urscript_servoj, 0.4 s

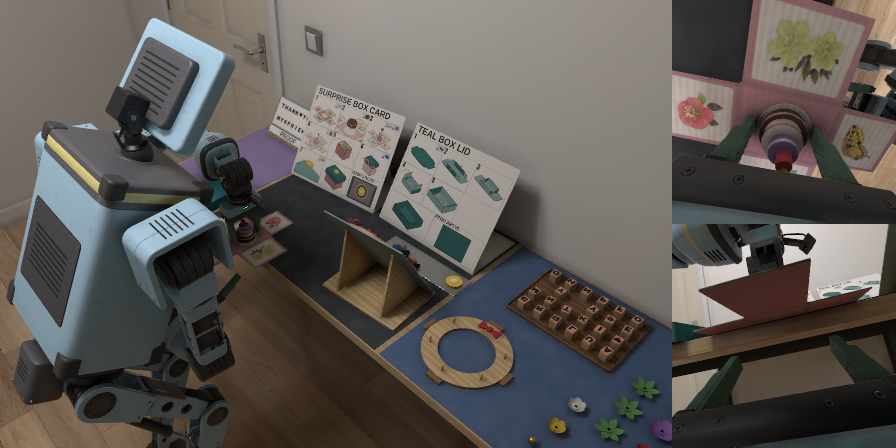R joints 32 1 -84 72 -116 -93 -70, 304 50 738, 89 1 46, 1 -100 0, 110. L joints 108 23 -92 117 -102 90 3, 389 49 821, 0 1 -100, -100 1 0, 70. Torso joints 374. Base. Camera -290 -1166 1917, 51 60 -62, 75 -66 -3
servoj([0.5513, 0.0201, -1.4687, 1.2508, -2.0196, -1.6203, -1.2150]) # right
rq_move(0) # right
servoj([1.8787, 0.4061, -1.5997, 2.0426, -1.7889, 1.5646, 0.0578]) # left
rq_move(93) # left
set_torso([0.374])
set_base([0.000, 0.000, 0.0000])

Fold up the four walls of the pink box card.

servoj([0.5444, 0.0348, -1.4584, 1.3101, -1.9911, -1.5807, -1.2513]) # right
servoj([1.8746, 0.4055, -1.6116, 2.0388, -1.7990, 1.5537, 0.0571]) # left
